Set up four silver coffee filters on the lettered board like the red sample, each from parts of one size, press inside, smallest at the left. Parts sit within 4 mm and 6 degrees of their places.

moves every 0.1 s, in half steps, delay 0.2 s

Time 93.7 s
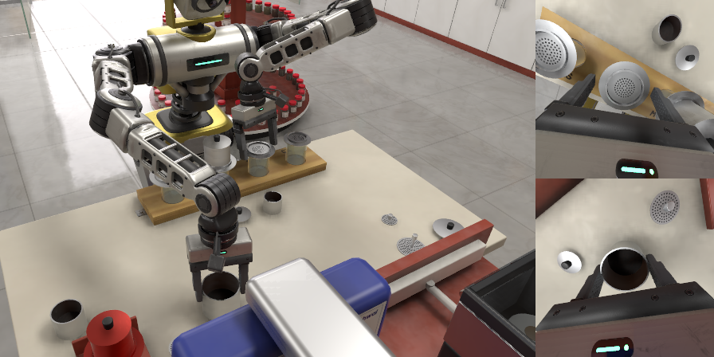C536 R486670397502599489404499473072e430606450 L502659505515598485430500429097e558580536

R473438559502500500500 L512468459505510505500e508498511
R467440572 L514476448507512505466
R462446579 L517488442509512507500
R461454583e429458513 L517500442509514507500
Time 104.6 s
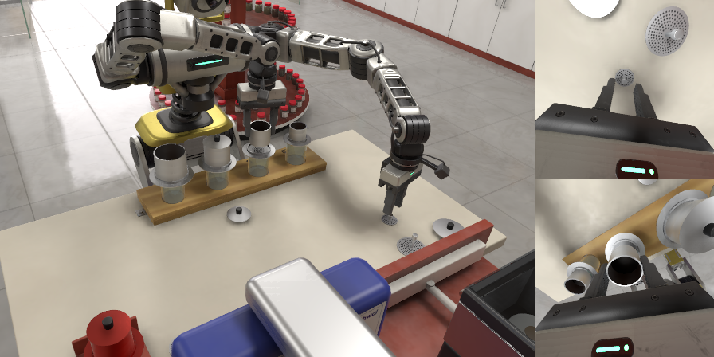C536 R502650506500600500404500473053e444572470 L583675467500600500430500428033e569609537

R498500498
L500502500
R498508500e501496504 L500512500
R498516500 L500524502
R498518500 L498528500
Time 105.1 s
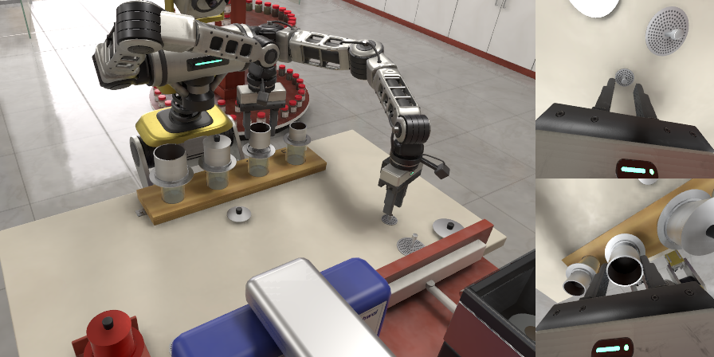C536 R502650506500600500404500473053e444572470 L583675467500600500430500428033e569609537

R500518500 L500526500
R500512500 L500518500
R500506500 L500510500
hold
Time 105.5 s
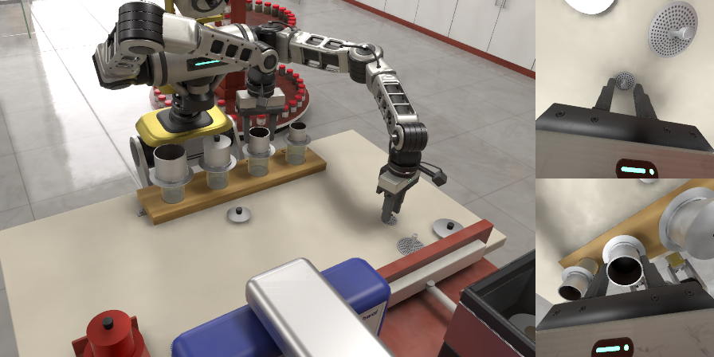C536 R502654506500600500404500473053e445573470 L583681467500600500430500428033e569612536

hold
R500500500500500500515 L500500500500500500467
hold
hold
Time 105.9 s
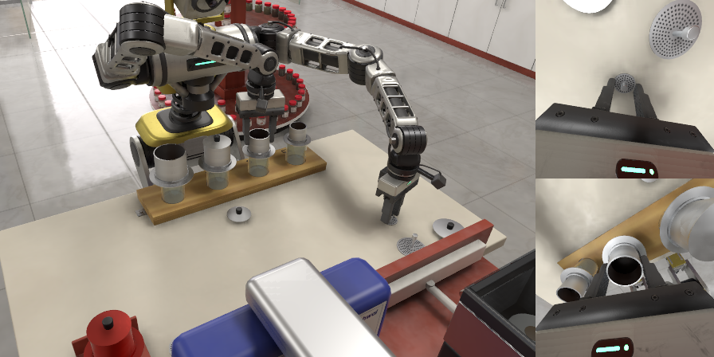C536 R502654506500600500404500473055e445573470 L583681467500600500430500428028e569612536

hold
R500498500 L500498502
R500482500 L500488502
R500462498 L497474504
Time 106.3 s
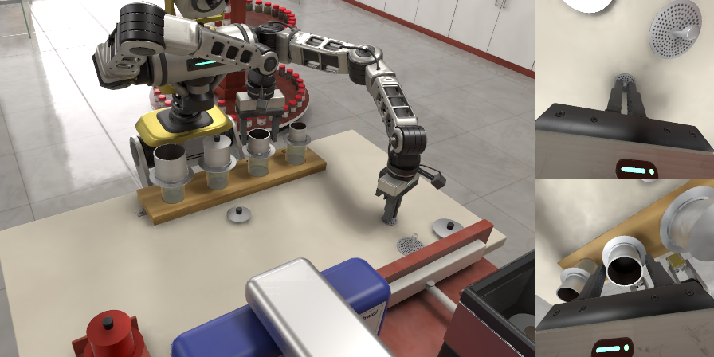C536 R502654506500600500404500473068e445573470 L583681467500600500430500428010e569612536

R498442488 L483464516
R494432473498502500500 L471458528
R487442441494504499500 L464454537
R479458412492504499465e442490483 L457452540
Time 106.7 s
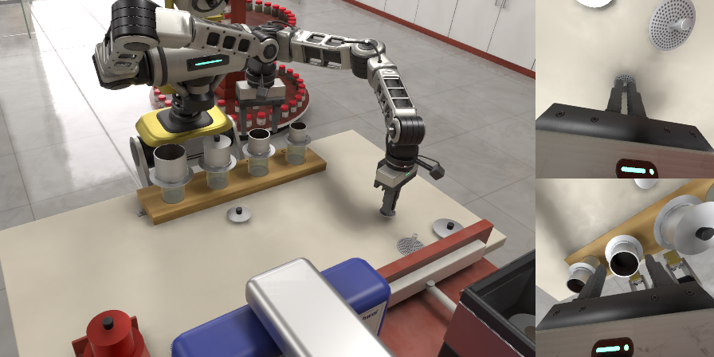C536 R501643503500600499404500474068e440570469 L580674471500600500430500428010e572607541

R476476395492506499500e441498479 L455454542
R476490393492506499500e445508475 L455454546
R476502391490506498500e451514476 L453456545
R474508391490506498500e455516479 L453456545
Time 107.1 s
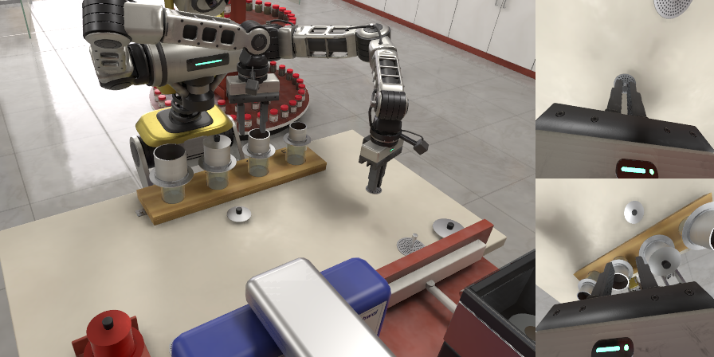C536 R496636481502600494403500478033e427570465 L570664480500600500430500428010e575600552

R474512393490506498500 L453458545
R476516393490506498500 L451460545e503474533
R476522393490506498500 L450462547
R476524395490506498500 L450462549
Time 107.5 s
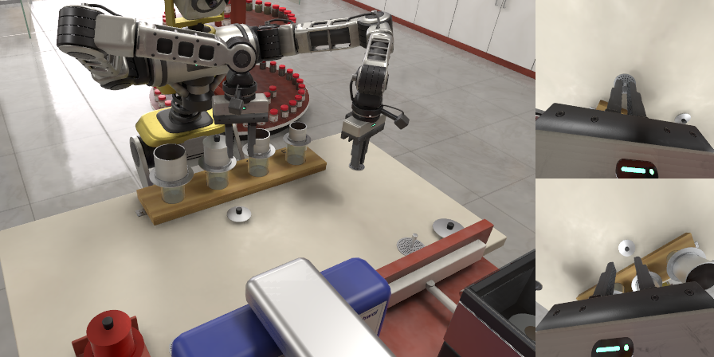C536 R491639457502599487402500482033e418574460 L560654490500600500430500428010e577595560

R476526395490506498500 L450464549
R476528395490506498500 L450468549
R475532397490506498500 L448472551
R477532397490506498500e496524489 L445476552e498482526
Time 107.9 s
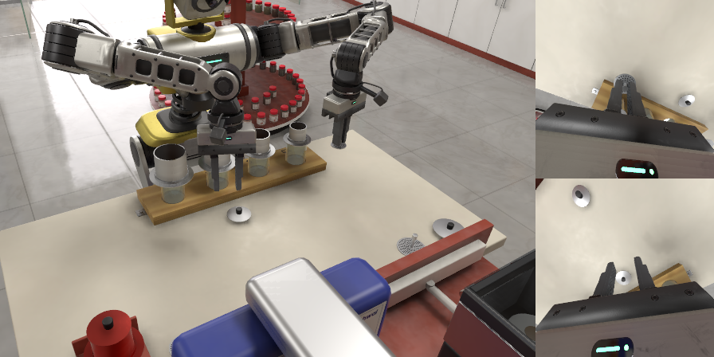C536 R485645434503598480401500487033e413581456 L549647501500600500430500428010e577592567

R477534397490506498500e502522490 L445482552
R477536399490506498500 L445488552
R477540399490506498500 L448498551
R477542399490506500500 L453508545
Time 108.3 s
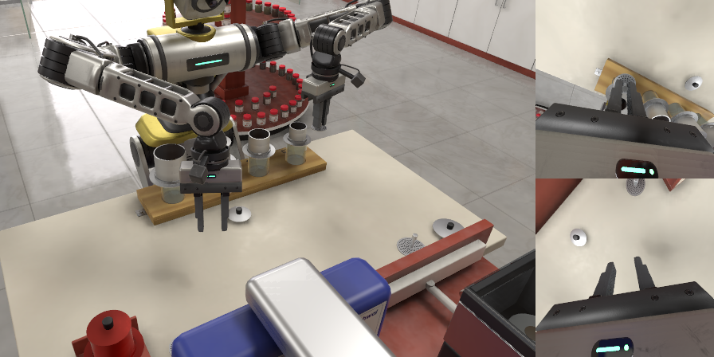C536 R479653411502596474400500491033e413587453 L537642513500600500430500428010e577589572

R479544402490506500500 L462516535
R480546404490506498500 L474516524
R481546410492504499500 L486510514
R484544419492504499500
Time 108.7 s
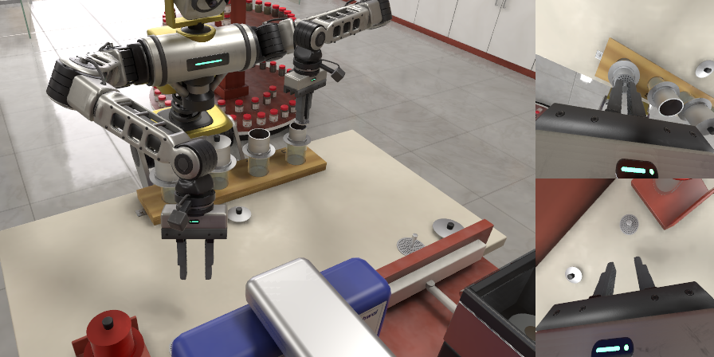C536 R473664387501594467400499497033e417596450 L528645521500600500430500428010e577589574

R488538433492504499500
R493530450
R500516474
hold
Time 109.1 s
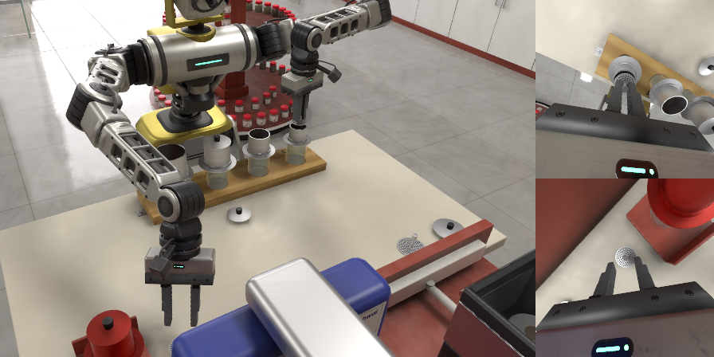C536 R470671374500593463400499499033e425607449 L528645521500600500430500428010e577589574

hold
hold
R500512500 L500508500
R500522500 L500518502
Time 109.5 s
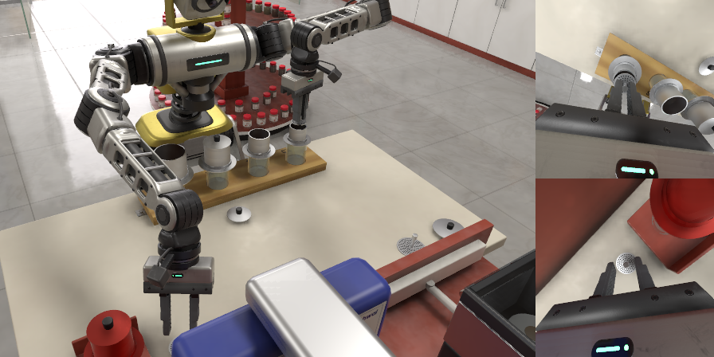C536 R471671373500593463400500498033e426608449 L528645521500600500430500428010e577589574

R502526500 L500524500
R502520500 L500528500e502504498
R500518500 L500528500
R498516500 L500526500
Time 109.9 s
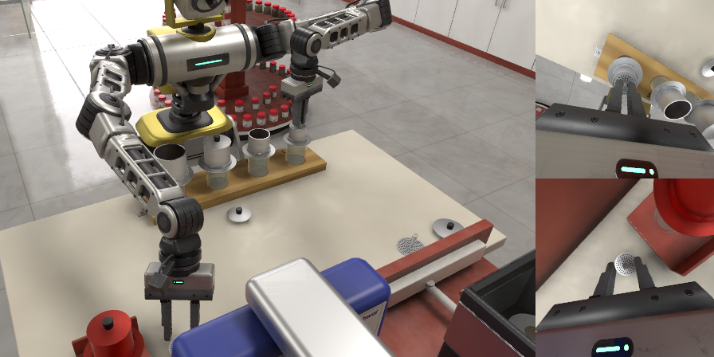C536 R471676373500593463400500498033e426611449 L528650522500600500430500428010e578590573

R500512500 L500520500
R500508500 L500510500
R500504500 L500504502
R500502500
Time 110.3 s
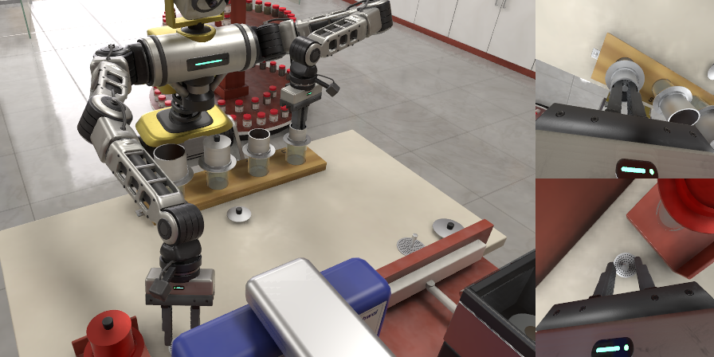C536 R471679373500593463400500498033e427612449 L528655521500600500430500428010e578592572

hold
R500500500500502500467
R500500500
hold
hold
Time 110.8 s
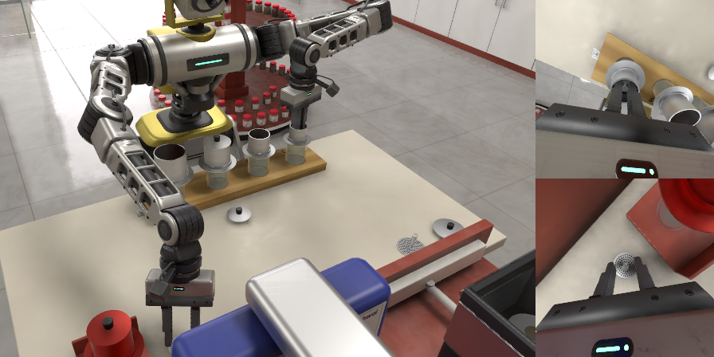C536 R471679373500593463400500499016e427612449 L528655522500600500430500428010e578592572

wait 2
L500502500500500500510
L500502500500500500503
R502492502 L500494500
R501476508500498500500 L500478500
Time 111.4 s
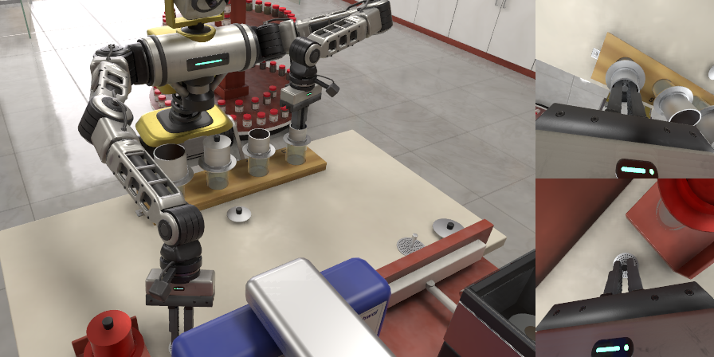C536 R471679373500593463400500499010e427612449 L528655522500600500430500428016e578592572

R505458521 L500458498
R510448542500498500500 L500442498
R515444563500496500500 L507436491
R518442578500496500500e458432510 L520434475498500498500e490474502
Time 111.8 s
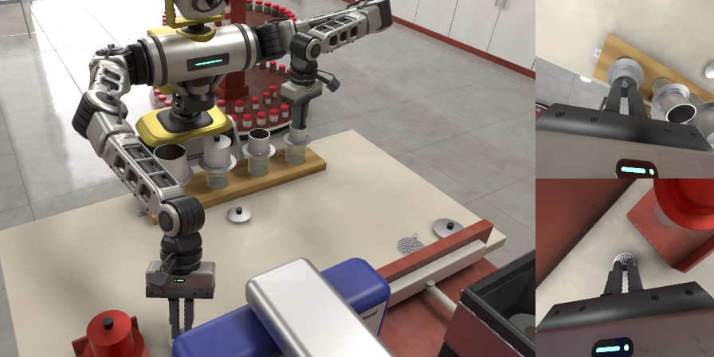C536 R472671378500593462400500498010e422605449 L528646521500600500430500428013e577589574

R519444586502496500500e468436513 L535450457495500495520e491478493
R521448590502494500500e474444514 L547476442495500493500e496492483
R522452592502494500500 L555500433493500493500e498502475
R524458595502496500500 L555514432493500493500e500506476
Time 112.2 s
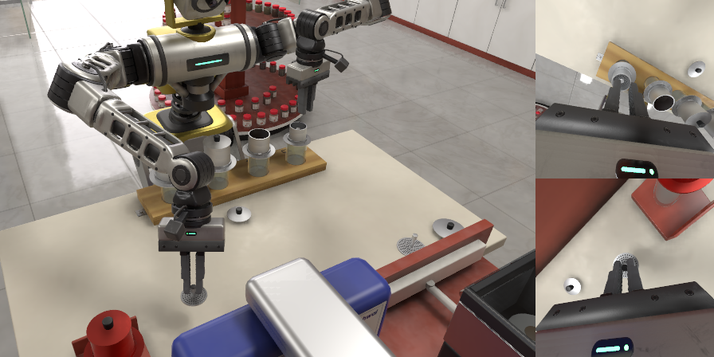C536 R476659397502592462400500494010e414591451 L535636513503600497430500428033e576585572

R524460597502496500500 L555520433493500493500
R524462597502494500500 L555526433493500493500
R526464597500494500500 L555530433493500493500
R525466599500494500500 L553532433491500493500
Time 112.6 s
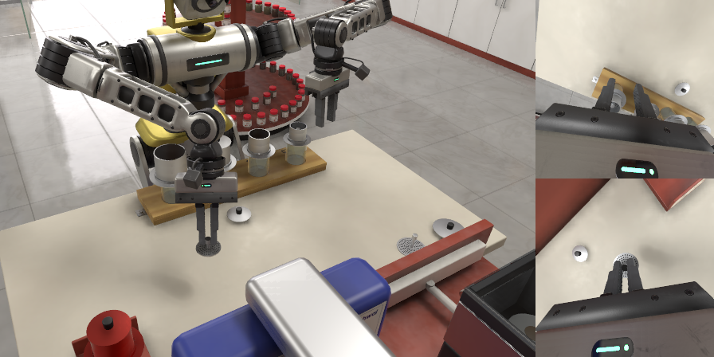C536 R480651415503593462400500491010e411582455 L545639500507600493430500428033e576588566

R525468599502494500500 L552534435491500493500
R525472599502494500500 L552536435493500493500e495510467
R525474601502494500500 L552536435493500493500
R525476601502494500500e530464527 L552534437493500491500
